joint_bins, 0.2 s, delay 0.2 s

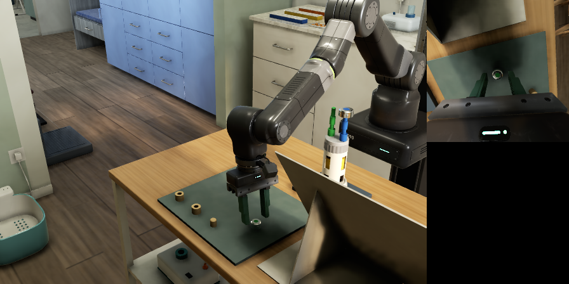R joints -11 65 48 9 65 -75, 742 97 41, 2 15 -99, 99 -14 0, 44. Torso joints 449. Base. Camera 1340 752 680, -53 -72 -45, -80 60 -3

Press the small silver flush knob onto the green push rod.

128 129 128 128 127 128 101 128 128 128 128
